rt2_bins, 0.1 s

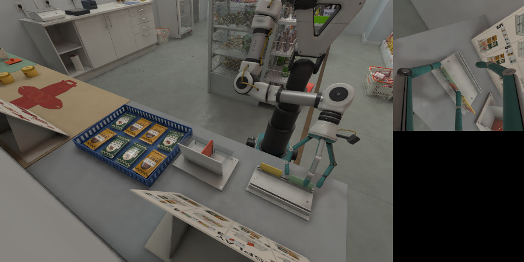R 577 39 71, 67 -12 -73, 21 -92 34, 101, tips 0 -57 200, 49 29 200, -49 29 200. Base. Camera 1026 -154 617, -68 -29 -68, -37 93 -3

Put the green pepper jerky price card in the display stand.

0 128 128 127 128 128 128 107 128 128 128 128 128 128 128 128 128 128 128 128
